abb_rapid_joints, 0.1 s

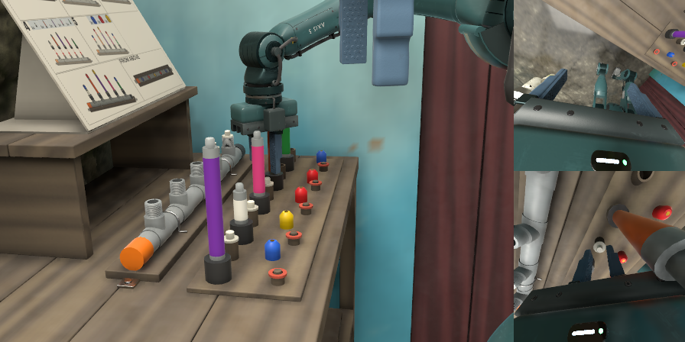R joints 106 67 -120 105 -88 74 -82, 427 -355 67, 0 0 -100, -88 -47 0, 26. L joints 128 54 -98 112 -60 102 -120, 368 224 321, 0 0 -100, 0 -100 0, 110. Torso joints 359. Base. Camera 453 629 365, -1 -96 -29, -100 2 -4
T_ROB_R: MoveAbsJ [105.6,67.4,-120.1,105.3,-88.2,73.6,-81.7], vmax, fine, tool0;
T_ROB_R: g_MoveTo 26.1;
T_ROB_L: MoveAbsJ [128.4,53.9,-98.2,112.4,-60.3,102.4,-119.8], vmax, fine, tool0;
T_ROB_L: g_MoveTo 110.0;
Set_torso [358.5];
Set_base [0.0,0.0,0.0];

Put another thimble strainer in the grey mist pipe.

T_ROB_R: MoveAbsJ [104.9,67.3,-120.2,105.1,-88.6,72.9,-81.8], vmax, fine, tool0;
Set_base [-0.1,-0.2,0.0];
